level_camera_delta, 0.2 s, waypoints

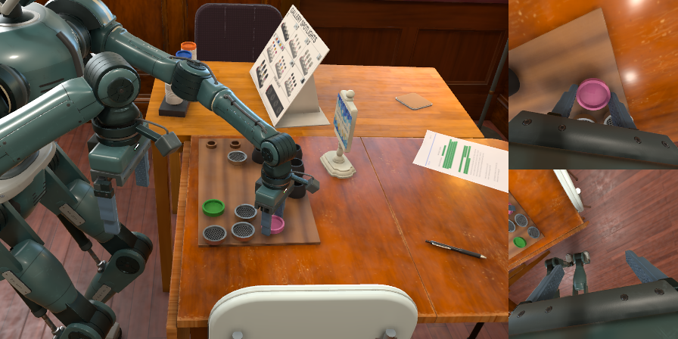R -172 518 628, 1 100 0, -20 0 -98, 110. L 85 811 923, 1 100 0, -49 0 -87, 55. Base. Camera 838, 3 58 81, 100 -5 0

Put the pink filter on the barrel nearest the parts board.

R499500500500500501500 L500500500500501499493 B500500500
